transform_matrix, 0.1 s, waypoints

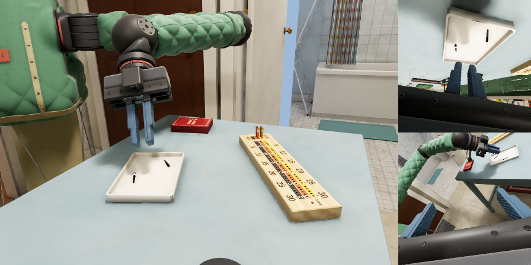R 647 -86 1058, -4 92 -39, 93 -11 -36, 110. L 827 295 865, 66 -12 -74, 32 94 13, 13. Camera 1279 231 1038, -88 32 -35, 35 93 -3
right matrix: 0.377 0.925 -0.038 0.647 0.370 -0.113 0.922 -0.086 0.849 -0.362 -0.385 1.058; gripper: 0.110
left matrix: -0.680 0.325 0.658 0.827 0.330 0.936 -0.121 0.295 -0.655 0.135 -0.743 0.865; gripper: 0.013

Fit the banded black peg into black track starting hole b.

right matrix: 0.376 0.926 -0.038 0.646 0.370 -0.112 0.922 -0.085 0.850 -0.361 -0.384 1.058
left matrix: -0.716 0.225 0.661 0.837 0.166 0.974 -0.152 0.274 -0.678 0.001 -0.735 0.838
